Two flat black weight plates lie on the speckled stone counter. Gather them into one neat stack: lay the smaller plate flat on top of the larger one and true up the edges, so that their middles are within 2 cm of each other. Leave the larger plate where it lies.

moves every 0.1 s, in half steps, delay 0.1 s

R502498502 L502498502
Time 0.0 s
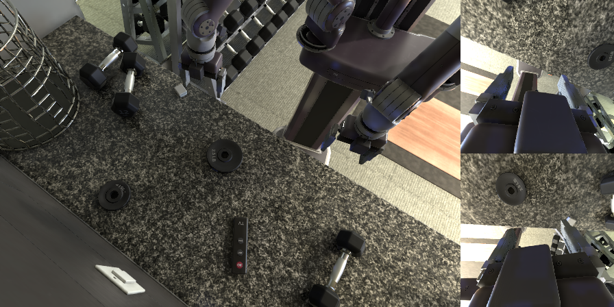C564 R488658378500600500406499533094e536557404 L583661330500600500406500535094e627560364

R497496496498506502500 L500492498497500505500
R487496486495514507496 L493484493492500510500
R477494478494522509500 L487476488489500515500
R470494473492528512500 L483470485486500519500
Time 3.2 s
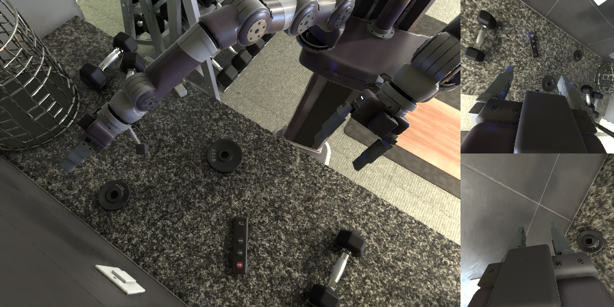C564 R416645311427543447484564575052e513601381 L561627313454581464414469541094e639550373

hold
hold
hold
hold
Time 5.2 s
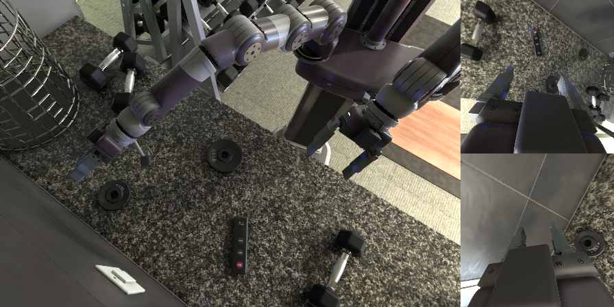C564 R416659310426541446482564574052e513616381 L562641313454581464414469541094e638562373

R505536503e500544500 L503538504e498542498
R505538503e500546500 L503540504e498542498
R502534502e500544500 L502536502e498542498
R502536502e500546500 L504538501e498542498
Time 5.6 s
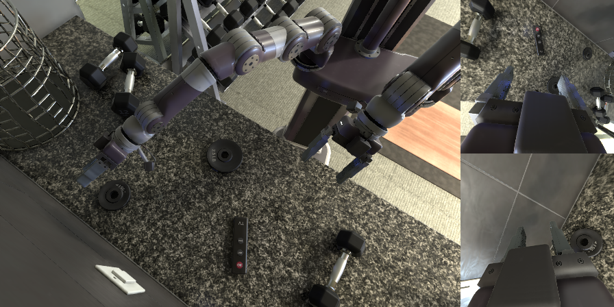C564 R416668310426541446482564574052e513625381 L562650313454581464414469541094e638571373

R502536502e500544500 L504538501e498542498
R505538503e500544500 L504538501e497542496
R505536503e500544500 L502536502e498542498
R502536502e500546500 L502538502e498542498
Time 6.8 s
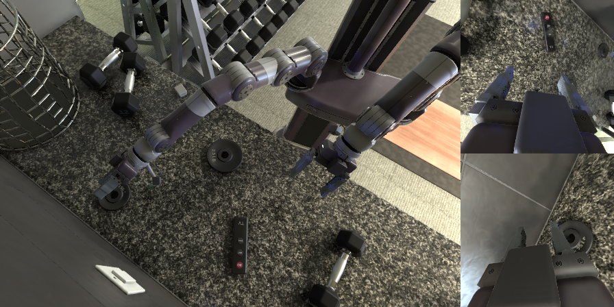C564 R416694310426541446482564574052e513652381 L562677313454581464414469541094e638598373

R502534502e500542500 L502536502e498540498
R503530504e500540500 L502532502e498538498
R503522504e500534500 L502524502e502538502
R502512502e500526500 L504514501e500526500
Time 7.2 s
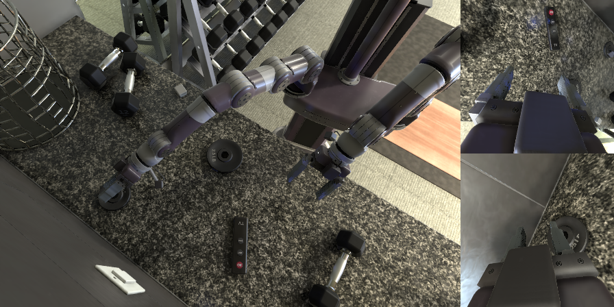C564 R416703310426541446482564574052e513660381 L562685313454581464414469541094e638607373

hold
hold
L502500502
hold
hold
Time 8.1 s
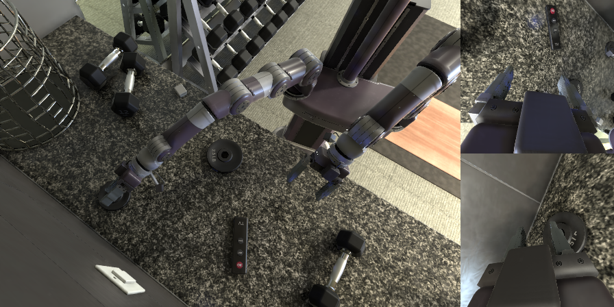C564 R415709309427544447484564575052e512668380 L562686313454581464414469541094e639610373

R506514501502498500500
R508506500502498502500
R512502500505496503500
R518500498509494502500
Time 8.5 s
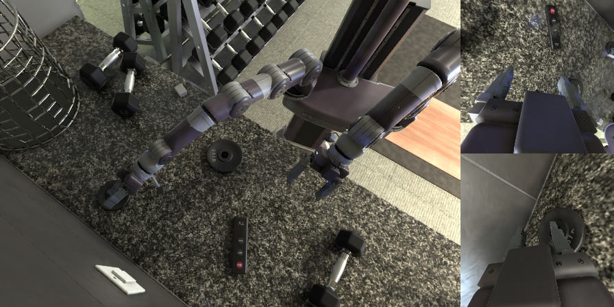C564 R416713308428544447482563576052e512671379 L562686313454581464414469541094e639610373

R518500498511494502500
R514500497511494502500
R512500498511494502500
R512500500511492504500
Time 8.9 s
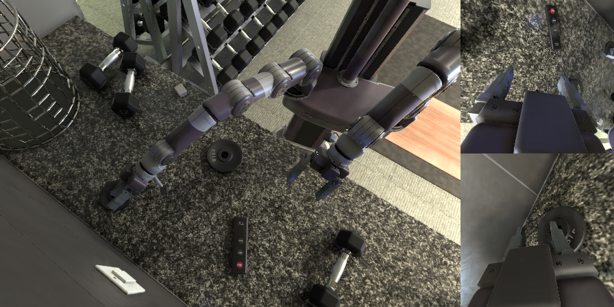C564 R419713307429547447478556580052e513669379 L562686313454581464414469541094e639610373

R512500500509492504500
R512500498509494502500
R512500498511494502500
R512502498511494502500
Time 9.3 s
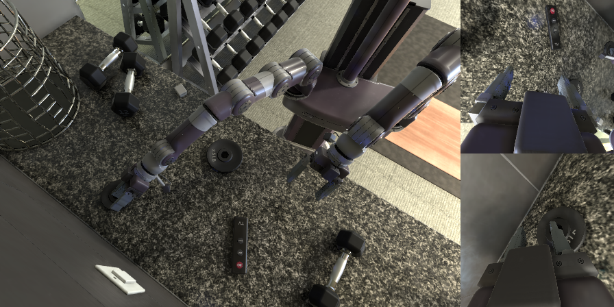C564 R421714307431549447472549582052e514667379 L562686313454581464414469541094e639610373

R514502499509494502500
R514500499509492502500
R512500500511492502500
R510500498509494502500
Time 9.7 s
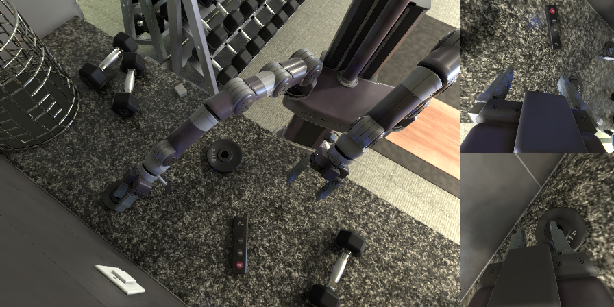C564 R423714306433552447466542584052e514666378 L562686313454581464414469541094e639610373

R512500498509494502500
R514502497511492502500
R512502500509492502500
R512502500509494502500
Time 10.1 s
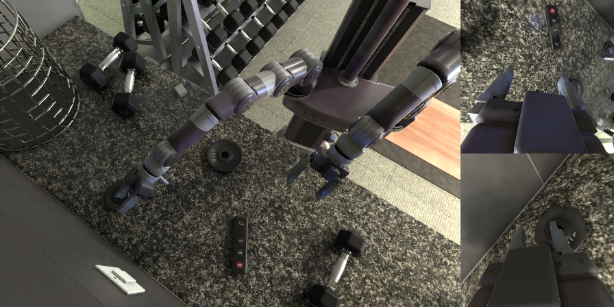C564 R425715306434554448461535585052e515665378 L562686313454581464414469541094e639610373

R512502500509494502500
R512504500511492502500
R510504500511492502500
R510504500509494502500
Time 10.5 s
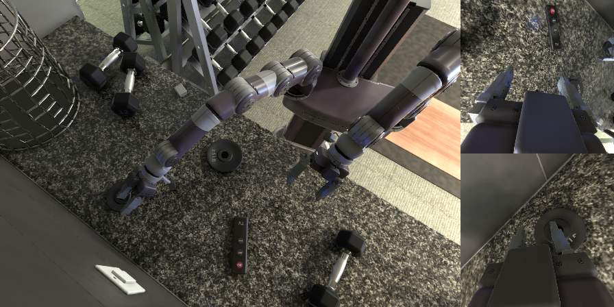C564 R426715305436557448455527585052e515664378 L562686313454581464414469541094e639610373

R512504500509494502500
R514504499509492502500
R512504500510492500500
R513506502510494500500
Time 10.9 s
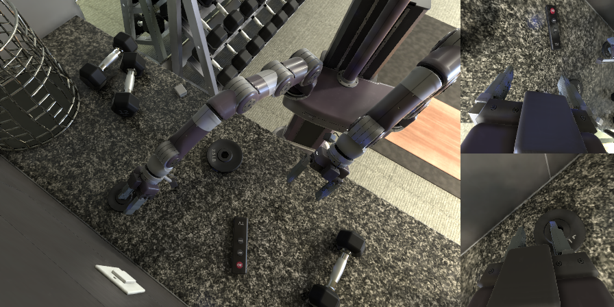C564 R428715305437558449450520584052e516663377 L562686313454581464414469541094e639610373

R513506502509494502500
R512506500509492502500
R512506500508492500500
R514506499508492500500
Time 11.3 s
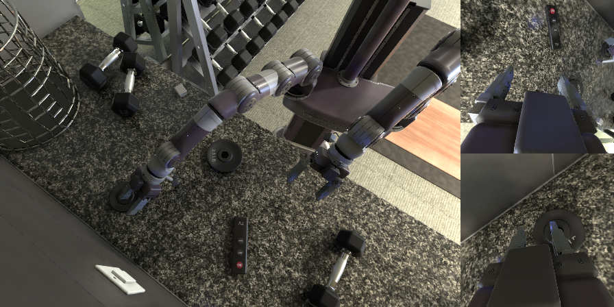C564 R430716305439561449445513582052e516662377 L562686313454581464414469541094e639610373

R515506501508492500500
R513506502508492500500
R512506500510492500500
R512508500510492500500
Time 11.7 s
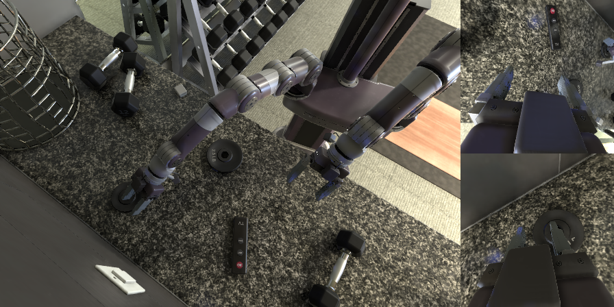C564 R432716305441563450439506579052e517661377 L562686313454581464414469541094e639610373

R513508502508494500500
R511506502506494501500
R508506500504496499500
hold
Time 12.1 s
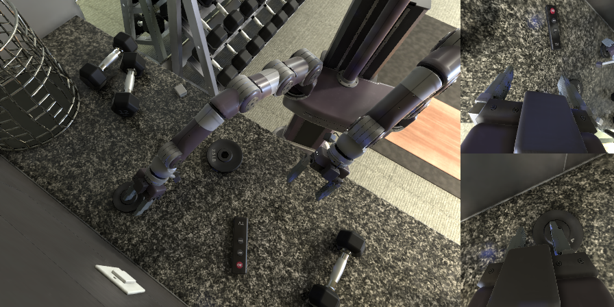C564 R433717305442565451435500576052e517660376 L562686313454581464414469541094e639610373

hold
hold
R499504504
R493504507500502498460
R493502507500502498460
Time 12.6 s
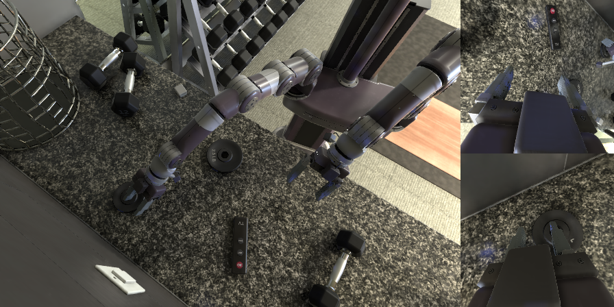C564 R433718305442566451435500576052e517661376 L562686313454581464414469541094e639610373

R497496505498502500460
R502496502498502500490
R502496502500500500490
R502496502500500498490
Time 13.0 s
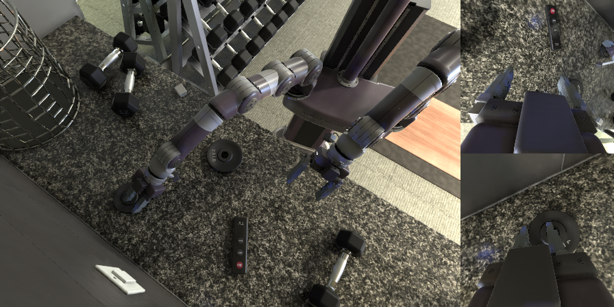C564 R432718305442566452436500577038e517662377 L562686313454581464414469541094e639610373

hold
hold
R502496502498500500500
hold
hold
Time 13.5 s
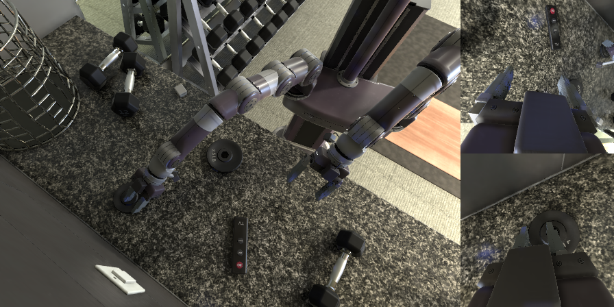C564 R432718305442566452436500577038e517662377 L562686313454581464414469541094e639610373

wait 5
R502492502
R502490502
R502488502
R502484502
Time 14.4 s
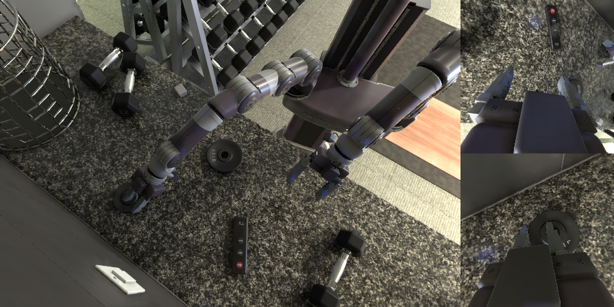C564 R432718306442566452436500577038e517661377 L562687313454581464414469541094e639610373

R504470501
R507456503
R527458513500498500490
R550460524500498502490
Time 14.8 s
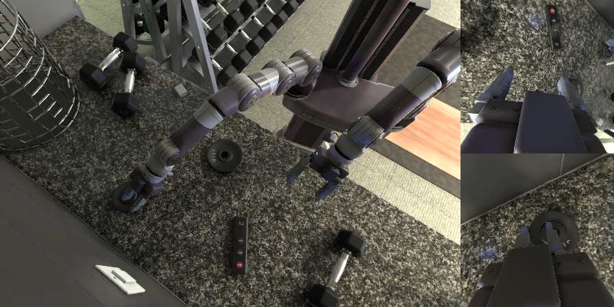C564 R432713306442566452436501577036e517658377 L562687313454581464414469541094e639610373

R571472536500498502490
R585486546500496502500
R590496549
R591498547502496500500
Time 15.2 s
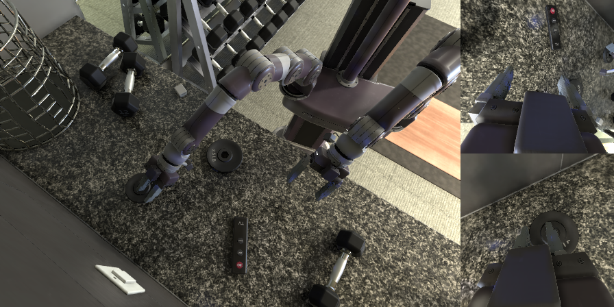C564 R446708313443565450435501576036e526639382 L562686313454581464414469541094e639610373

R591498547502494500500
R589496547
R589496545500496500500
R589498547502494500500
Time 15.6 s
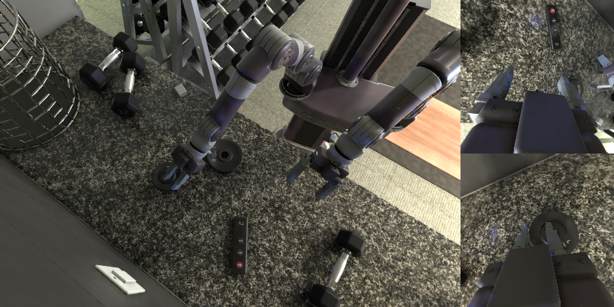C564 R465709323445565448432501574036e536625389 L562686313454581464414469541094e639610373

R589498547502494500500
R591498547500492502500
R591498545500492502500
R591498545502492500500
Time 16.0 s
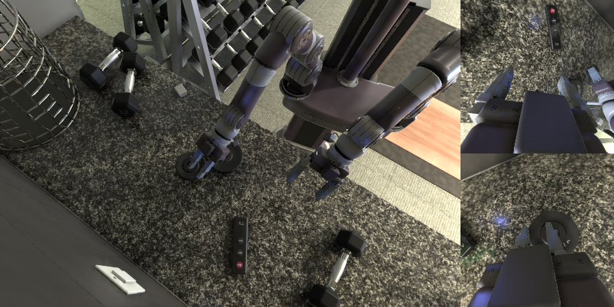C564 R485709333447565446429501571036e545617395 L562686313454581464414469541094e639610373

R589498545502492500500
R587498543500490502500
R573498536500492502500
R555500528500494500500
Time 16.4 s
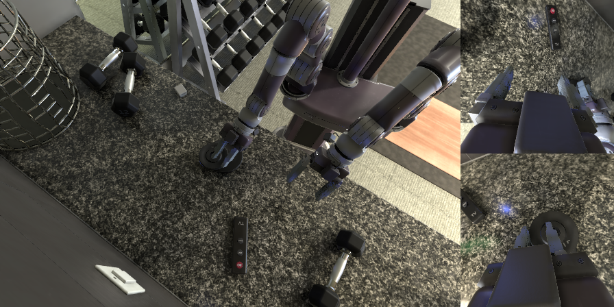C564 R504709343450565443425500566036e555611402 L562686313454581464414469541094e639610373

R531500514500496500500
R511498504
hold
hold
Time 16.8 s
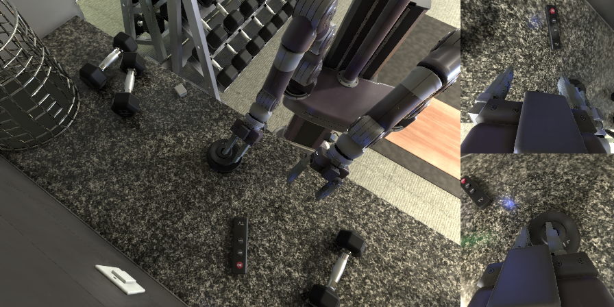C564 R511710346452566442423501564036e558610404 L562686313454581464414469541094e639610373

R507506503
R509518502e493514485
R506518501e493516487
R502512502e494514493 Le500502500
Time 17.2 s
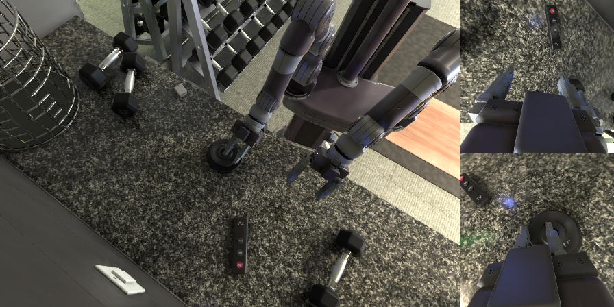C564 R512712346452566442423501564036e557611402 L562687313454581464414469541094e639611373

R504508501e494508493
Re495504495
R504506501
hold
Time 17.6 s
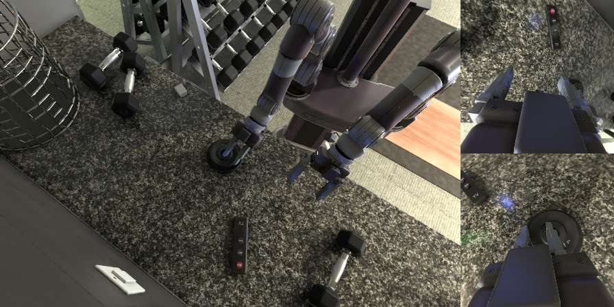C564 R511713346450565442423498564036e557613401 L562686313454581464414469541094e639611373

R504508501497500495512
hold
hold
hold
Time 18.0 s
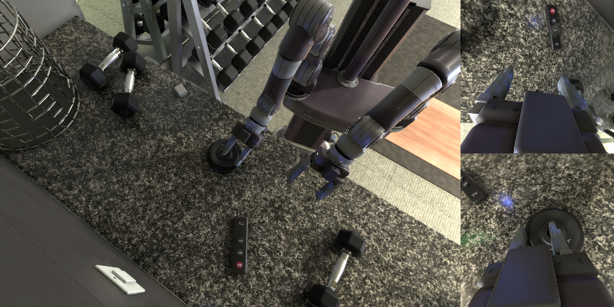C564 R512715346451565442423499564048e556613400 L562687313454581464414469541094e639611373

R502494502500500498500
R502476502
R502458502
R505446505
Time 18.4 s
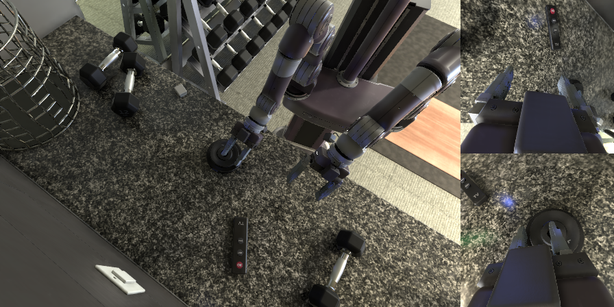C564 R512713346452566442423500564048e557612402 L562686313454581464414469541094e639611373

R507434507
R512418510
R515408513
R513420514
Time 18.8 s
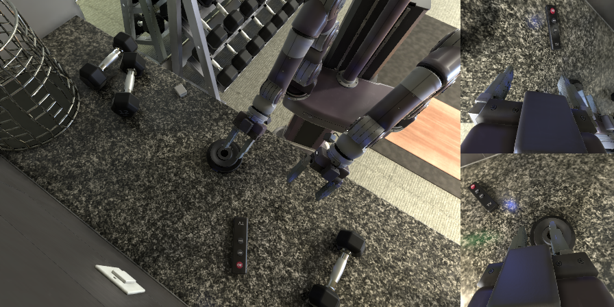C564 R513698348452565442423500564048e567606415 L562687313454581464414469541094e639611373

R510442508
R505470503
R502490502
hold
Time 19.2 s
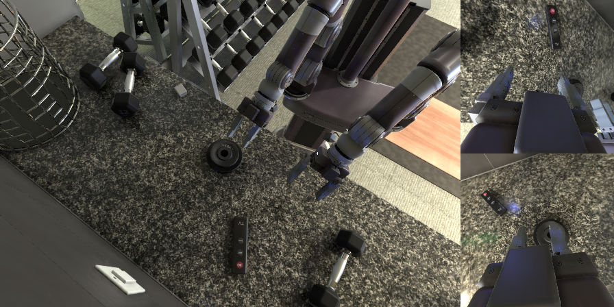C564 R515686350452566442423500564048e575604425 L562686313454581464414469541094e639611373

hold
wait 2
R500498500
R498500500
hold
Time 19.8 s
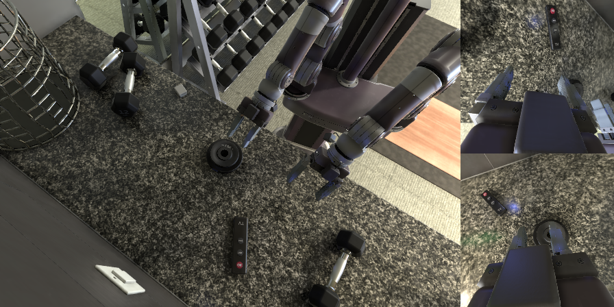C564 R515686350452566442423500564048e575604425 L562686313454581464414469541094e639611373

hold
hold
hold
hold
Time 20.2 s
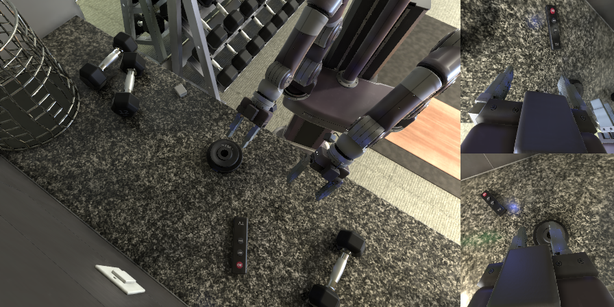C564 R514686350452566442423500564048e575604425 L562686313454581464414469541094e639611373

hold
hold
hold
hold
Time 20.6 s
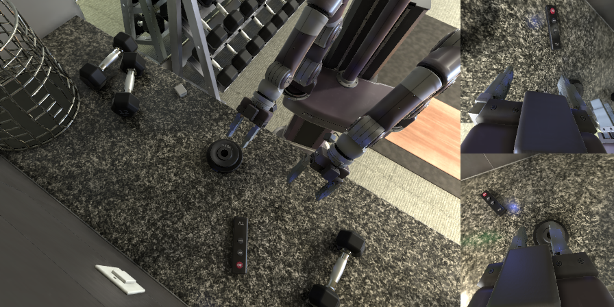C564 R514686350452566442423500564048e575604425 L562686313454581464414469541094e639611373

hold
hold
hold
hold
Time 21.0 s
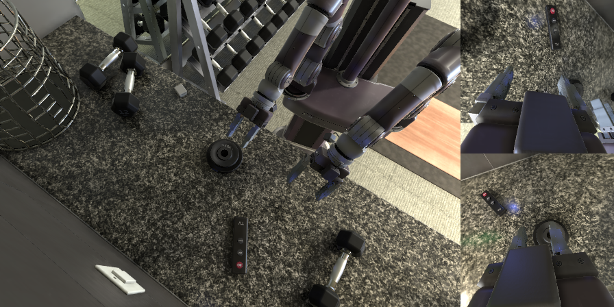C564 R514686350452566442423500564048e575604425 L562686313454581464414469541094e639611373

done
